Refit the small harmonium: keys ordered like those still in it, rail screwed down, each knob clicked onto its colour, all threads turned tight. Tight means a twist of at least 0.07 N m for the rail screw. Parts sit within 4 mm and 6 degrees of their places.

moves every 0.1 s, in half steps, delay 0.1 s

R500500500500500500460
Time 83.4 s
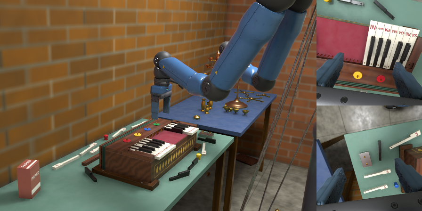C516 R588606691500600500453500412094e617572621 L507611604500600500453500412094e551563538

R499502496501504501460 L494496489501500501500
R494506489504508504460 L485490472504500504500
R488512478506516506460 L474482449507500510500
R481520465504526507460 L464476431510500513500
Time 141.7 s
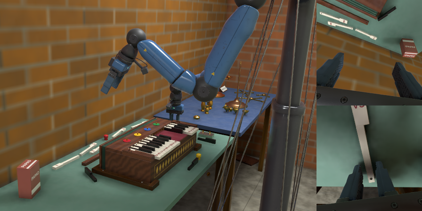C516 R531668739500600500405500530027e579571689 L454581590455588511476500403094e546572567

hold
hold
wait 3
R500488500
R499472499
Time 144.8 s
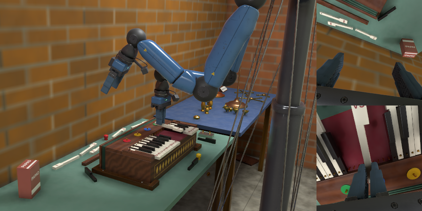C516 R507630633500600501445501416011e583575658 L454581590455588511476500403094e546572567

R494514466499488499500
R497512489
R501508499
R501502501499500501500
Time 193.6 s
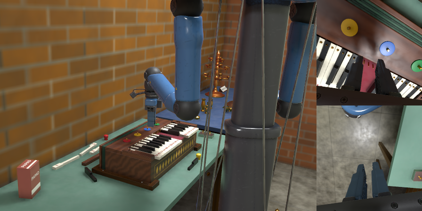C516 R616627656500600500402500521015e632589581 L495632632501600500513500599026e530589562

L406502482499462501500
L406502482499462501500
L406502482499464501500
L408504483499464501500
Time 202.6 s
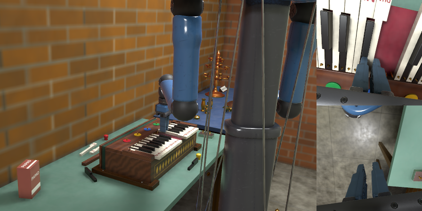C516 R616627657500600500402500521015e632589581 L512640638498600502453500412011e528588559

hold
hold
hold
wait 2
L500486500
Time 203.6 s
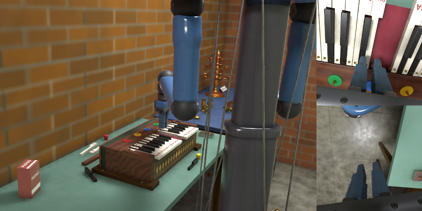C516 R616627657500600500402500521015e632589581 L510634638498600502452500412014e528588559

L420490470497512500500
L409496462499514501500
L403498456500516500500
L403500450500516500500
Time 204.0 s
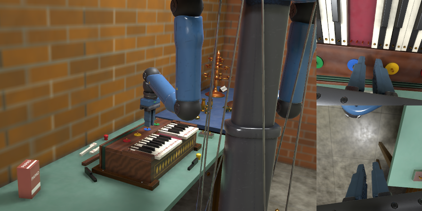C516 R616627657500600500402500521015e632589581 L492632631499600501444500417018e531589561

L406500448499516501500
L409500442499516501500
L413502438499516501500
L417502433499516501500
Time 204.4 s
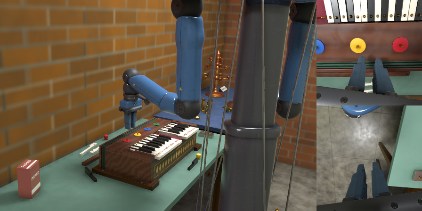C516 R616627657500600500402500521015e632589581 L471632619499600502434501425018e531589566

L418502429497516500500
L421500423497516500500
L427502420497516500500
L429502418499516501500
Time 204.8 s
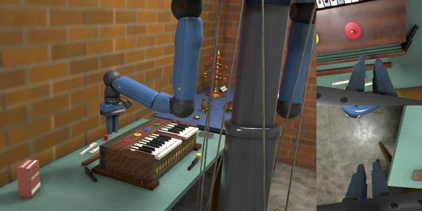C516 R616627657500600500402500521015e632589581 L454632603500600501426501433018e527589571

L435506417499514501500
L444520423497512500500
L454538433497512500500
L467562451499510501500
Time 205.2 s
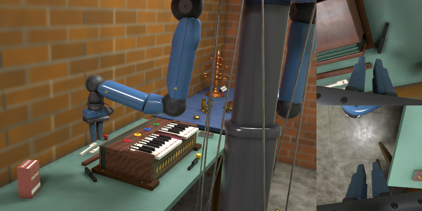C516 R616627656500600500402500521015e632589581 L440635585501600501419501441018e519589573

L480582466499506501500
L490580482
L496564490
L499542496
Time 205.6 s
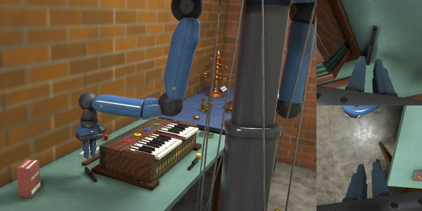C516 R615627656500600500402500521015e632589581 L436652579501600500417501444018e515589572

L499522499
hold
hold
hold
L501520501500502500500
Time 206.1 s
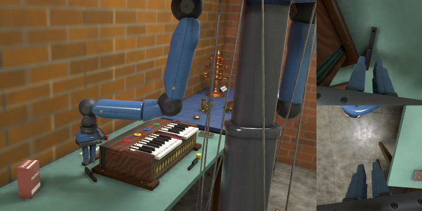C516 R616627656500600500402500521015e632589581 L436656578500600500417500444018e515589572

L500538500
L500538500
L500530500
L500522500
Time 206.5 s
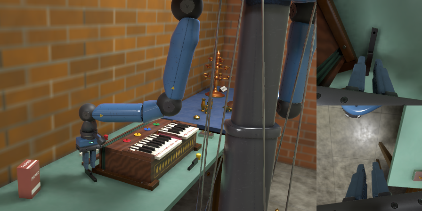C516 R616627656500600500402500521015e632589581 L436662578500600500416500445018e514589572

L501514499
hold
hold
hold
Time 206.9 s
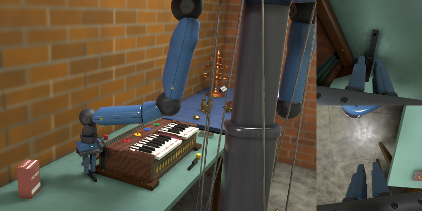C516 R616627656500600500402500521015e632589581 L436666578500600500416500445018e513589573

L500500500500500500482
hold
hold
hold
hold
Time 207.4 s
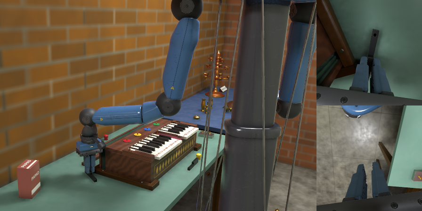C516 R615627656500600500402500521015e632589581 L436666578500600500416500445010e513589573

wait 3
L500482500
L500460500
L501440504500502500500
L503422508500506500500
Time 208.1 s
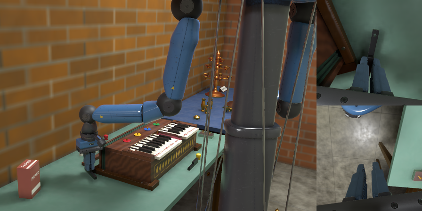C516 R615627656500600500402500521015e632589581 L436661578500600500416500445010e514589572

L504412515500510500500
L507408524500514500500
L510412532500520500500
L512420539500526497500
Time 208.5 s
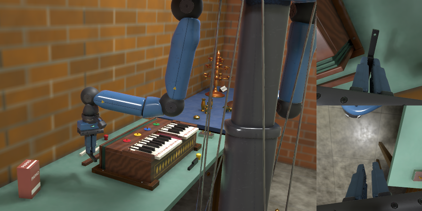C516 R616627656500600500402500521015e632589581 L437643582499600500413499451010e517589573

L515440545500530497500
L518462551500532500500
L521480551500534500500
L523492551501536499500
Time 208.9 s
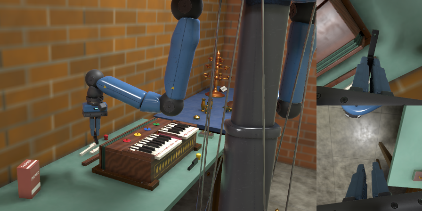C516 R615627656500600500402500521015e632589581 L440629592499600499404499472010e516589574

L525498549501538499500
L525498546500536500500
L525498546500536500500
L526500545501536499500
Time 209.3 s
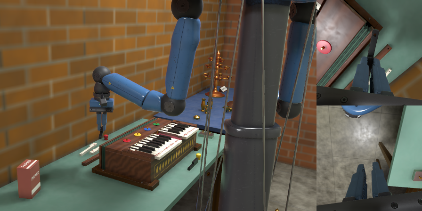C516 R616627656500600500402500521015e632589581 L446628603500600499400500500010e518589575

L527500541501536499500
L530498538501536501500
L533498538501536501500
L533500535500536500500
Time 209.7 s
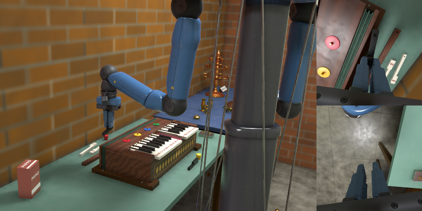C516 R615627657500600500402500521015e632589581 L452628612499600500404500528010e520589575

L533498535500536500500
L534498533501536499500
L536500529501536499500
L537500525500536500500
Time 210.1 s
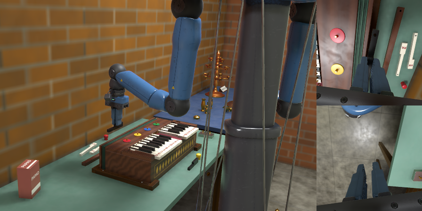C516 R616627656500600500402500521015e632589581 L460627620499600500416500554010e522589574

L540498525500536500500
L540498525500536500500
L540500522500536500500
L541500521501536499500
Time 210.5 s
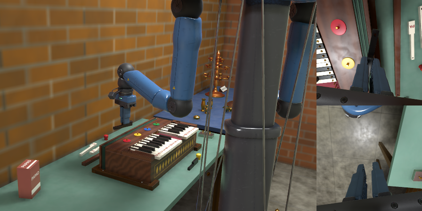C516 R616627656500600500402500521015e632589581 L469627626499600500434500575010e525589572

L544498518501536499500
L545498516500536500500
L545500513499536499500
L547500512499536499500
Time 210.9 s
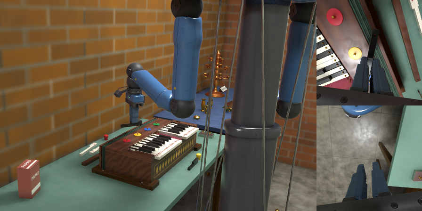C516 R615627657500600500402500521015e632589581 L478627630499600500458500591010e527589569

L548500511501536499500
L550500509501536499500
L551500508500536500500
L552500503500536500500
